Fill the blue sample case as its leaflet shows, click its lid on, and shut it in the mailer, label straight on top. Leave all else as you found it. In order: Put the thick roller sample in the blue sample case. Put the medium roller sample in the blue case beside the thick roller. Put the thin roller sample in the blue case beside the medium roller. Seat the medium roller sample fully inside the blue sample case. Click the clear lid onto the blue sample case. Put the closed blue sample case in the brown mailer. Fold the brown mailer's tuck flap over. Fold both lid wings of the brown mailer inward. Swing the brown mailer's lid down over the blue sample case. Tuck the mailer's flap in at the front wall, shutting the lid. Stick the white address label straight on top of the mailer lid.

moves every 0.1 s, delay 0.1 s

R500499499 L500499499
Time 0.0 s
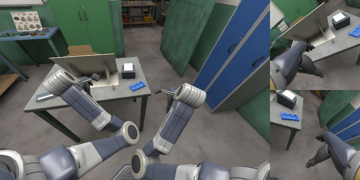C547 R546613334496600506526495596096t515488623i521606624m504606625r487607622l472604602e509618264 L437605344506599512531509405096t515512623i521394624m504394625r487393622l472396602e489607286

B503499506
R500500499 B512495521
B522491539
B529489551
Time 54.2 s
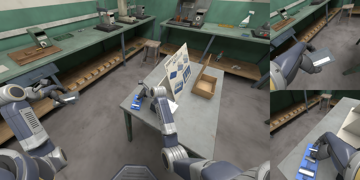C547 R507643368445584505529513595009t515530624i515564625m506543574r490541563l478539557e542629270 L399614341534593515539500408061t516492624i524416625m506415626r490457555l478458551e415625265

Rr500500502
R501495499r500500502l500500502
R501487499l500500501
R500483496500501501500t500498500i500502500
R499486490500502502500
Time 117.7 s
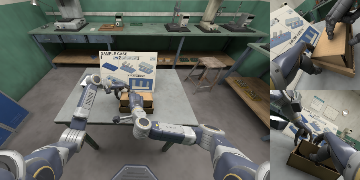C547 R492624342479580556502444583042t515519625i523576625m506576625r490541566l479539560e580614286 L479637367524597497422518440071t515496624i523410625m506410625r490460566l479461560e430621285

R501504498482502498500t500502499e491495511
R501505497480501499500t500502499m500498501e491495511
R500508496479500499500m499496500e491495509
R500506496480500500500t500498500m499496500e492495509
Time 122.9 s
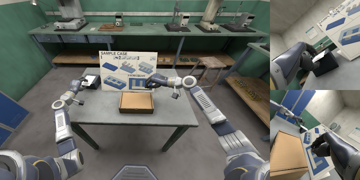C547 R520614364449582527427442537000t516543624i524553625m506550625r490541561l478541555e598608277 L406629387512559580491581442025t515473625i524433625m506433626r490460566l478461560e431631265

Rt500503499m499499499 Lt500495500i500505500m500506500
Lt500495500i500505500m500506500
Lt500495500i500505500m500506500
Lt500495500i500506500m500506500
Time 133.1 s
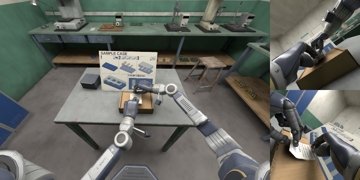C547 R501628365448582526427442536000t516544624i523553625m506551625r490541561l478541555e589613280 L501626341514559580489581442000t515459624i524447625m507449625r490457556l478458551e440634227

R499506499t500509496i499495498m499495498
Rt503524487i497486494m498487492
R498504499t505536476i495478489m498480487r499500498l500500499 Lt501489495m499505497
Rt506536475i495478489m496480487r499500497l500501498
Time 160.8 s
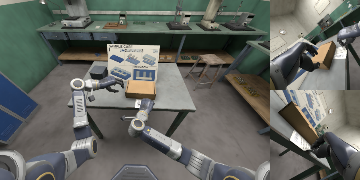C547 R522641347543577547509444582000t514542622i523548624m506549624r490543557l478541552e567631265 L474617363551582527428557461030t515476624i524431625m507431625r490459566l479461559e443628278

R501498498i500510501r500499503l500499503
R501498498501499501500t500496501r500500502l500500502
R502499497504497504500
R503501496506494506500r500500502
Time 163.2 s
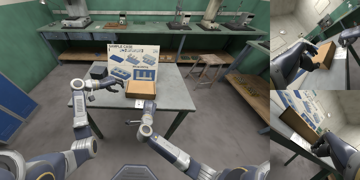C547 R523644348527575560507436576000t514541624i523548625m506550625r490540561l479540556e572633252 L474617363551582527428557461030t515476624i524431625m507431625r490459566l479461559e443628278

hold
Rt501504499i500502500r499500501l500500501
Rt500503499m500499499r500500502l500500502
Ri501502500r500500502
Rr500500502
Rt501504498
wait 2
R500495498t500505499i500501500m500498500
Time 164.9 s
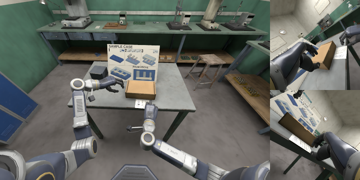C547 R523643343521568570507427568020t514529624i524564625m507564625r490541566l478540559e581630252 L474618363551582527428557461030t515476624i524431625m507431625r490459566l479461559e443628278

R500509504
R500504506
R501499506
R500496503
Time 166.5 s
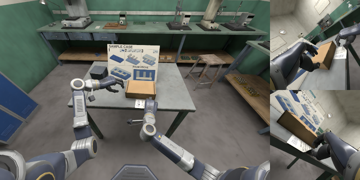C547 R524642350521575562507435576014t514535623i524564625m507564625r490541566l479539559e575632251 L474618363551582527428557461030t515476624i524431625m507431625r490459566l479461559e443628278

Rt502495501
Rt502494501
R500501500t502493502
Rt502493502
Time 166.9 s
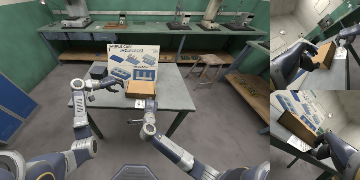C547 R524642350521575562507435576015t515534623i524564625m507564625r490541566l479539559e575632251 L474617363551582527428557461030t515476624i524431625m507431625r490459566l479461559e443628278

hold
R500502500499500501500t502494501
R500502501496500501500t502494501
R500502502492500501500
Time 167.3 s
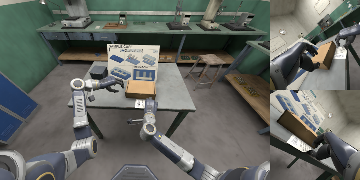C547 R524642350520576562508436576018t515531624i524564625m507564625r490541566l479539559e574632251 L474617363551582527428557461030t515476624i524431625m507431625r490459566l479461559e443628278

R499503503490500501500
R499503504490500501500
R499502504489500501500t499500500
R499503504489500501500
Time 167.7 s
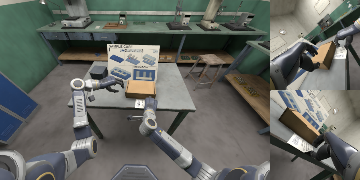C547 R523643351519584551509446584021t516528625i524564625m507564625r490541566l479539559e571633253 L474618363551582527428557461030t515476624i524431625m507431625r490459566l479461559e443628278

R499503504489500501500
R500503503490500501500t501499500
R500503503491500501500
R500503503492500501500
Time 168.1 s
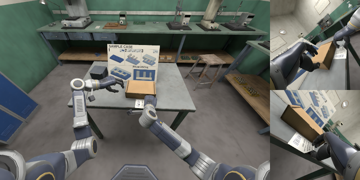C547 R523644352518591537509461591019t514530624i524564625m507564625r490541566l479539559e572630262 L474617363551582527428557461030t515476624i524431625m507431625r490459566l479461559e443628278

R500502502494500501500t502498501
hold
hold
hold
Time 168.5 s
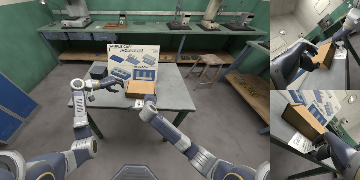C547 R523644353517594529510469595019t514530624i524564625m507564625r490541566l479539559e572629267 L474618363551582527428557461030t515476624i524431625m507431625r490459566l479461559e443628278

hold
R500502498499500500500t501504500i500495500m500496500
hold
R500501498499500500500t501504500i500495500m500495500
R500501497t501504500i500495500m500495500
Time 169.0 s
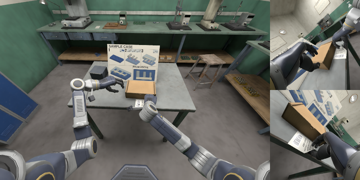C547 R523644352517594528510470595013t515533624i524560625m507561625r490541566l479539559e572629267 L474617363551582527428557461030t515476624i524431625m507431625r490459566l479461559e443628278

R500500497499500500500i500495500m500495500
Rt500503500i500495500m500495500
R501499498499500500500t500503500i500494500m500495500
R501499497t500504500m500495500
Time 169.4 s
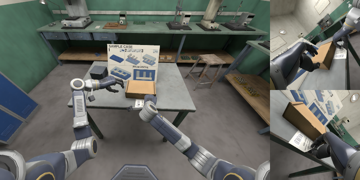C547 R523645351517595527510471595004t515536624i524555626m507556625r490541566l479539559e572629267 L474617363551582527428557461030t515476624i524431625m507431625r490459566l479461559e443628278

Rt500504500
Rt500505500m499500500
Rt500507498i499495498m499496498
Rt502521491i496488495m499489494r500500498l500500498
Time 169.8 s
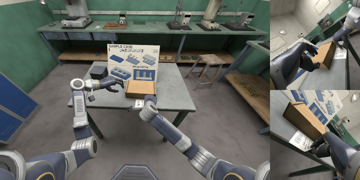C547 R523644351517595526510472596000t515539625i524552626m507552626r490541566l479539559e572629267 L474617363551582527428557461030t515476624i524431625m507431625r490459566l479461559e443628278

Rt504533482i494481491m498482489r500500497
Rt505537478i494480490m498482488l500500497
Rt505537479m497482489r500500497
Rt505536480r500500497l501501498
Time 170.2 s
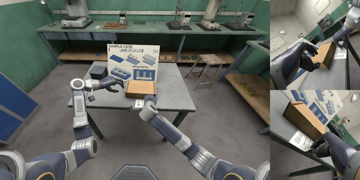C547 R523645351517595526510472596000t515541624i524550625m507550625r490541564l479540557e572629267 L474618363551582527428557461030t515476624i524431625m507431625r490459566l479461559e443628278

Rt505535480r500500497l501501498
R499497499499500497500r500500497l501501498
R498496499499500493500l500500498
R497494499500500491500r500501497l500500498
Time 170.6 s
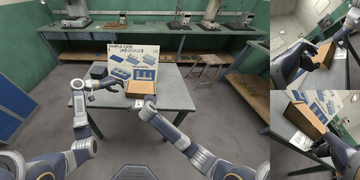C547 R523644351520595525509473596000t515541624i524550625m506550625r490541560l479541554e571628268 L474617363551582527428557461030t515476624i524431625m507431625r490459566l479461559e443628278

R497493499500500491500
R497492499499500491500r500501498l500501498
R496491499499500490500
R497490499500500490500r499501499
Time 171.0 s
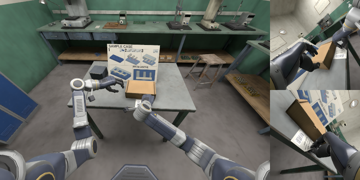C547 R522643350533591523505474596000t515541624i524550625m506550625r490541557l479541552e570626274 L474617363551582527428557461030t515476624i524431625m507431625r490459566l479461559e443628277

R497490499500500492500e496491517
hold
R500492498501500498500
R500492498
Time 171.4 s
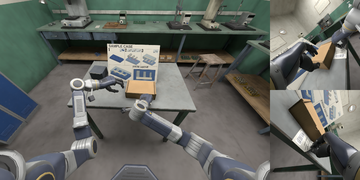C547 R521642350542588523502474597000t516540624i524549625m506550625r490542557l478542551e568623279 L474617363551582527428557461030t515476624i524431625m507431625r490459566l479461559e443628277

hold
hold
hold
R498494499500500496500
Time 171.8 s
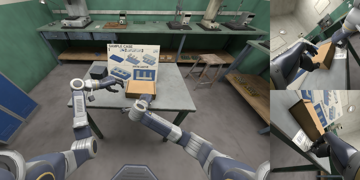C547 R521642350542588523502474596000t517540624i524549625m506550625r490542557l478542551e568623279 L474617363551582527428557461030t515476624i524431625m507431625r490459566l479461559e443628277

R496494499499500492500
R495494499499500490500
R494495498500501490500
R494495498500500490500
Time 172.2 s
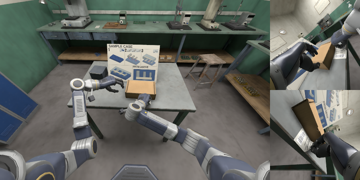C547 R520642351552582522499475597000t517540624i524549625m506550625r490542557l478542551e565621283 L474617363551582527428557461030t515476624i524431625m507431625r490459566l479461559e443628277

R493496498499500490500
R492496498499500490500
R492496499499500490500
R492497499500499491500
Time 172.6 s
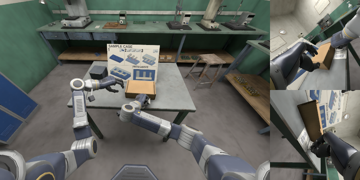C547 R518642351563575520496477597000t517540624i524549625m506550625r490542557l478542551e560619287 L474617363551582527428557461030t515476624i524431625m507431625r490459566l479461559e443628277

R492497498500499492500
R493497498500500495500
R494496498500500498500
hold
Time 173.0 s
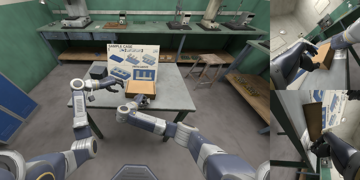C547 R517642351572567520494478597000t516540624i524549625m506550625r490542557l478542551e556617290 L474617363551582527428557461030t515476624i524431625m507431625r490459566l479461559e443628277

R496496498500499500500
hold
hold
R497496498500500500500t506541474i493479489m498480486r500501499
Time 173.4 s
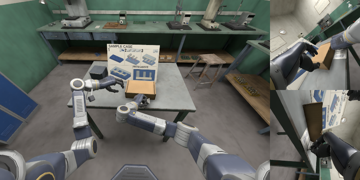C547 R517642351572566520493478597000t516540624i524549625m506550625r490542557l478542551e556617290 L474617363551582527428557461030t515476624i524431625m507431625r490459566l479461559e443628277

R497495498500500499500t506542473i493478488
R498495498t506543473m498479486
R498494498500499499500
R499493498
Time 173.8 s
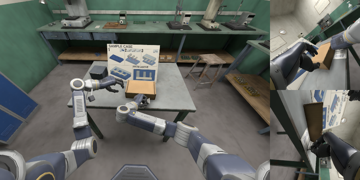C547 R518642351573566520493479598000t517540624i523549625m506550625r490543556l478542551e556617290 L474617363551582527428557461030t515476624i524431625m507431625r490459566l479461559e443628277

R499493498501500499500
R499496497
R500502498499500499500
R500502499
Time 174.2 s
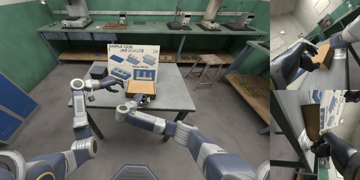C547 R517639351574564521492478597000t516541624i523549625m506550625r490543556l478542551e556616292 L474617363551582527428557461030t515476624i524431625m507431625r490459566l479461559e443628278

hold
hold
hold
hold
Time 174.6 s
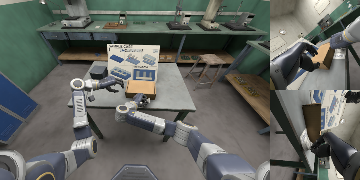C547 R517639351574564520492479597000t516541624i523549625m506550625r490543556l478542551e556616291 L474617363551582527428557461030t515476624i524431625m507431625r490459566l479461559e443628278

R499496499
R498493499
R497491499
R497492499
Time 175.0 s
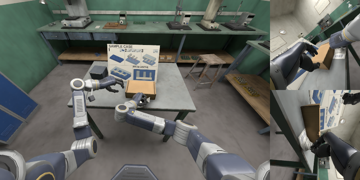C547 R516638351574564520492479597000t516541624i523549625m506550625r490543556l478542551e555616292 L474617363551582527428557461030t515476624i524431625m507431625r490459566l479461559e443628278

R497492500e497494506
R497492500
R497492499500500501500
R497492499
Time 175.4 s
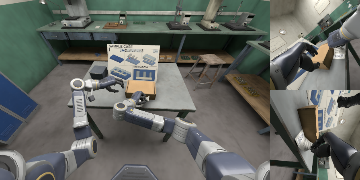C547 R515635351574564520492479597000t516541624i523549625m506550625r490543556l478542551e554614294 L474617363551582527428557461030t515476624i524431625m507431625r490459566l479461559e443628278

R498492499500501501500
R498492499501501502500
R498492500501500502500
R499491499500500503500
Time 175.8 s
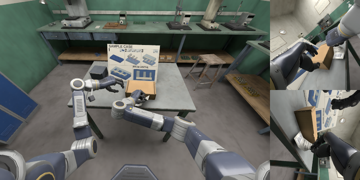C547 R513631351572566520493478597000t516541624i523549625m506550625r490543556l478542551e553613295 L474617363551582527428557461030t515476624i524431625m507431625r490459566l479461559e443628278

R500488498500500505500
R500486498501500508500
R501484498502500510500
R503484497501500511500
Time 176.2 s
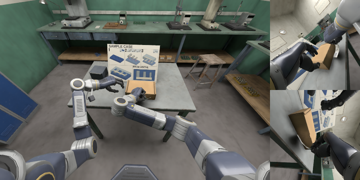C547 R513626351566572521495477597000t516541624i523549625m506550625r490543556l478542551e554612295 L474617363551582527428557461030t515476624i524431625m507431625r490459566l479461559e443628278

R506484495501500513500
R509484494502500516500
R511484494502500517500e516506493
R511484494502500517500e515506492
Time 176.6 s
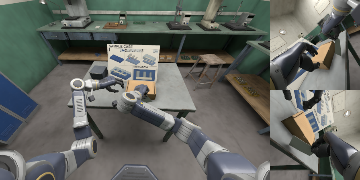C547 R515620349549584523500474597000t516541624i523549625m506550625r490543556l478542551e558614293 L474617363551582527428557461030t515476624i524431625m507431625r490459566l479461559e443628278

R509487494502500515500e512506491
R508490495501501511500
R505494497500500506500
R502497498500500503500
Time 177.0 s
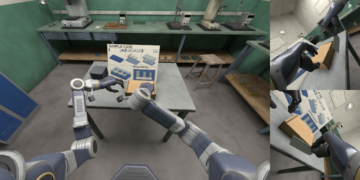C547 R518615348531592524506473596000t516541624i523549625m506550625r490543556l478542551e563616290 L474617363551582527428557461030t515476624i524431625m507431625r490459566l479461559e443628278

hold
hold
hold
hold
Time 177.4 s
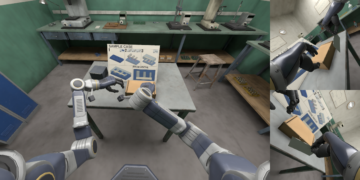C547 R518615347530592524506473596000t516541624i523549625m506550625r490543556l478542551e564617289 L474617363551582527428557461030t515476624i524431625m507431625r490459566l479461559e443628278

hold
R505494506501495503500
R510487515501490506500
R517480523502484508500
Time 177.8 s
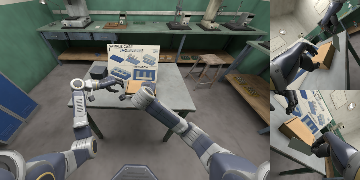C547 R519614350526593526502473596000t516541624i523549625m506550625r490543556l478542551e565617289 L474617363551582527428557461030t515476624i524431625m507431625r490459566l479461559e443628278

R520476528503479511500
R519476528504477513500
R516479524505476513500
R513484519506475513500
